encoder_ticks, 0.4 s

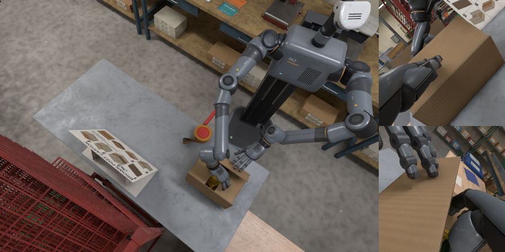R joints 66 33 -66 45 109 -56 -65, 710 -149 110, 6 -3 -100, 28 96 -1, 96, tips 18 -9 122, 29 106 124, 6 108 124, -18 107 121. L joints 96 31 -129 103 5 -43 131, 548 -58 117, 20 -8 -98, -88 42 -22, 31, tips 58 -103 74, 33 -143 96, 6 -158 95, -22 -145 97. Torso joints 738. Base. Camera 1035 -256 1299, -40 -12 -91, -42 90 7
2802,2425,1303,2559,3290,1413,1308,96,18,-9,122,29,106,124,6,108,124,-18,107,121,3137,2406,582,3224,2106,1556,3536,31,58,-103,74,33,-143,96,6,-158,95,-22,-145,97,738,0,0,2048

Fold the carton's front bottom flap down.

2804,2408,1306,2527,3291,1406,1293,96,19,-8,123,29,106,124,6,106,125,-18,107,121,3063,2387,597,3149,2041,1558,3553,28,57,-103,74,33,-142,96,6,-151,104,-22,-145,97,739,0,0,2048
